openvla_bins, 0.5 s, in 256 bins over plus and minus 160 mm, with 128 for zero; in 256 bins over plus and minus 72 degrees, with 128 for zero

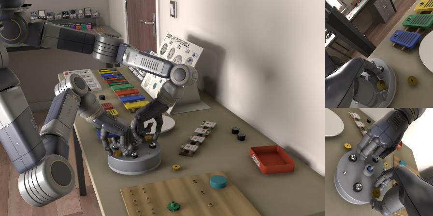R -132 129 1141, 2 93 36, 99 -6 10, 27, tips 15 26 124, 24 68 126, 6 68 125, -10 41 66, -22 39 60. L -44 92 1232, 2 93 37, 100 -2 0, 27, tips 15 -26 124, 24 -68 126, 6 -68 125, -10 -40 66, -22 -39 60. Base. Camera 596, -2 -93 -36

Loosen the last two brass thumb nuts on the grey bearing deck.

128 128 128 128 127 128 50 128 130 129 127 124 128 128 126 128 128 128 128 128 128 128 128 128 128 128 127 128 44 128 124 128 128 133 128 128 132 128 128 128 128 128 128 128 128 128 128
